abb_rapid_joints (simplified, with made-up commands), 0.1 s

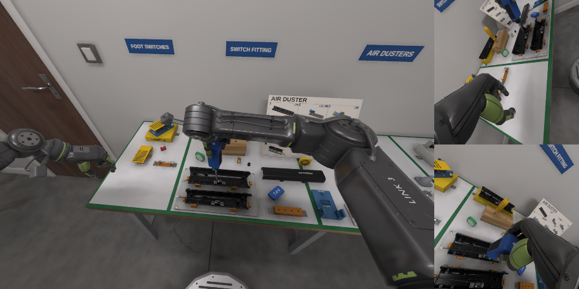R joints 87 5 -86 94 50 -103 99, 489 50 227, 0 -2 -100, 96 -27 1, 36, tips 15 20 124, 20 71 126, 3 71 126, -13 67 120, -28 88 110. L joints 31 85 -40 92 115 -57 -57, 420 442 146, 0 1 -100, -63 77 1, 18, tips 15 -24 124, 15 -70 125, 6 -43 74, -10 -40 66, -22 -39 60. Torso joints 464. Base. Camera 105 10 636, 71 5 -70, 7 -100 0
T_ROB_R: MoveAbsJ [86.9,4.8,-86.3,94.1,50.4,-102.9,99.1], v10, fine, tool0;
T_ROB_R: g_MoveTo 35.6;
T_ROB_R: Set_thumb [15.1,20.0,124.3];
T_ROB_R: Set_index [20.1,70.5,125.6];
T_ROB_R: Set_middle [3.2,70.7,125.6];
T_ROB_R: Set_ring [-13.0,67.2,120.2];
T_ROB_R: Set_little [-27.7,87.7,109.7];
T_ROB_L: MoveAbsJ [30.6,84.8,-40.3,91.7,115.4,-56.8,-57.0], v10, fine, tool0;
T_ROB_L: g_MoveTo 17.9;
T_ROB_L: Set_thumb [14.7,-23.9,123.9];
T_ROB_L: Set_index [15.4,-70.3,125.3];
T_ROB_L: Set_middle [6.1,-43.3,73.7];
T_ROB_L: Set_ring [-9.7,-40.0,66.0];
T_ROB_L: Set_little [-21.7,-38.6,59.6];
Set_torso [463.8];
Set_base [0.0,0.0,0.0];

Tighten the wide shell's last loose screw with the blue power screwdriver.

T_ROB_R: MoveAbsJ [86.6,3.9,-86.5,93.0,50.1,-102.6,99.0], v50, fine, tool0;
T_ROB_R: g_MoveTo 20.5;
T_ROB_R: Set_thumb [16.7,64.0,106.3];
T_ROB_R: Set_index [19.9,46.9,118.2];
T_ROB_R: Set_middle [3.5,59.0,121.6];
T_ROB_R: Set_ring [-12.0,58.8,118.0];
T_ROB_R: Set_little [-27.7,88.7,109.7];
T_ROB_L: MoveAbsJ [30.6,84.8,-40.3,91.7,115.5,-56.8,-57.1], v10, fine, tool0;
T_ROB_L: g_MoveTo 18.2;
T_ROB_L: Set_thumb [14.8,-23.4,124.0];
T_ROB_L: Set_middle [6.0,-43.4,73.9];
T_ROB_L: Set_ring [-9.8,-39.9,65.9];
T_ROB_L: Set_little [-21.6,-38.6,59.7];
Set_base [0.0,0.1,0.0];
